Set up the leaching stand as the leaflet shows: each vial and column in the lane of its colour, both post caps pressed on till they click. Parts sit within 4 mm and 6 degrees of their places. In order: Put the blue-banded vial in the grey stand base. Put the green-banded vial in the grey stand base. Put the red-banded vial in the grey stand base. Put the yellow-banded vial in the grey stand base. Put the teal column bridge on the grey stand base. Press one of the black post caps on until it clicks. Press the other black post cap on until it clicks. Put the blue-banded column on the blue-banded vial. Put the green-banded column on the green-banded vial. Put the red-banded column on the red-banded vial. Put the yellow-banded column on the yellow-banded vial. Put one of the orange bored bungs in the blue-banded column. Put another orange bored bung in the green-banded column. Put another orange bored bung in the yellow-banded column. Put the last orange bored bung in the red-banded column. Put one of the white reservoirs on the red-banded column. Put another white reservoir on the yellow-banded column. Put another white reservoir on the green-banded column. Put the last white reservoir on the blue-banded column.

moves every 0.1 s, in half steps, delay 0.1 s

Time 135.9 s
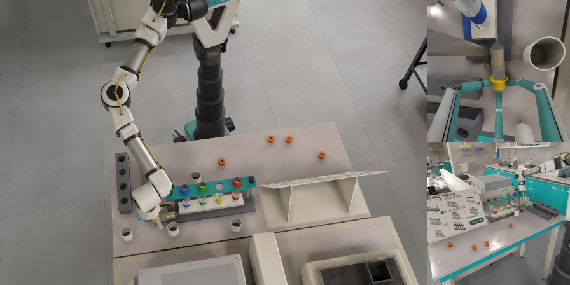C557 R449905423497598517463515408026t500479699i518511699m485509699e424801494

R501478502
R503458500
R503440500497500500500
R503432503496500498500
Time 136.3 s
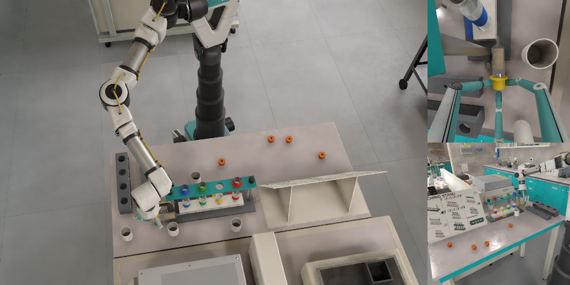C557 R449900422497599517463514408026t500479700i518511699m486509699e423799494

R500422506487500498500e452464515
R499414508482500497500e437456525
R499408511478500495500
R501402510478500495500
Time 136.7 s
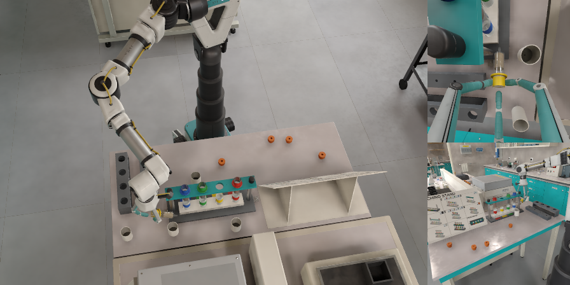C557 R449887422498600508463507407026t500479700i518511699m486509699e412792498

R501392507483500496500
R502382506490500498500
R501370504
R504362505t500502500i498498500
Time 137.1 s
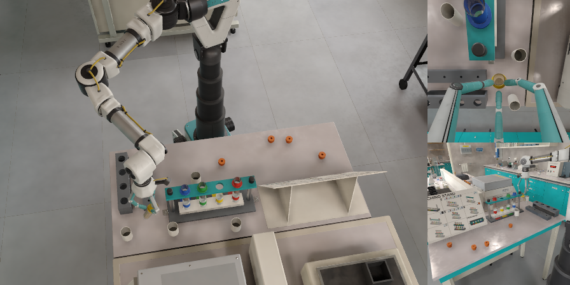C557 R449869422500600500464500407025t500480699i517511699m486509699e405786503

R505356506
R511356506500496500500i497498500m501499500e502458496
R528360511500490500500t500503499i497497499
R548368516501482502500i497497499
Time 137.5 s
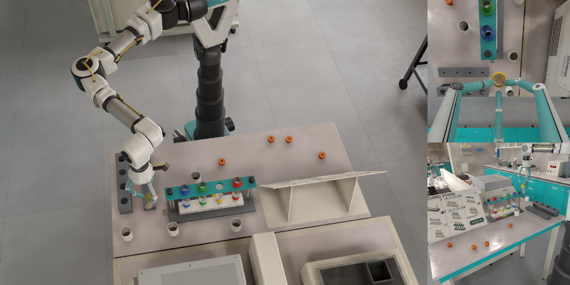C557 R450846422500600499465500406024t500480700i516511699m486508699e404779503

R576386521501472502500m501499500
R597404527500466500500i498497499
R614428531500460500500
R626446537500454500500
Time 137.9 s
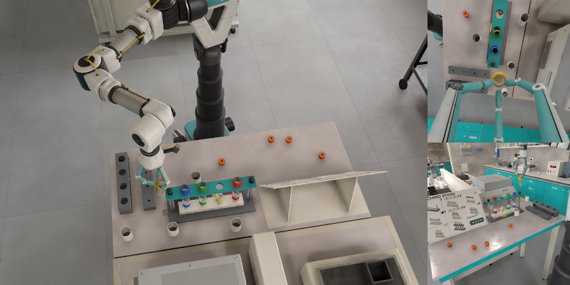C557 R465829426500600499482499402023t500481699i517511699m487507699e410775499

R633458536500452500500e558482466
R636464536500450500500
R638466537500450500500
R636470539499450498500
